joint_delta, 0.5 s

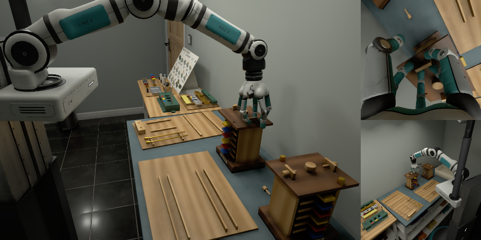R joints -13 62 57 -10 59 -89, 769 120 230, 8 -14 -99, -28 95 -15, 64, tips 0 -63 150, 23 -7 147, 14 25 146, -16 23 147, -23 -8 146. Torso joints 925. Base. Camera 520 -747 647, -3 90 -44, 100 3 -1

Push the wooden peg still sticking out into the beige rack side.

R500501498500501500502t500502500i500500500m508498501r500500499l500500500 B500500500
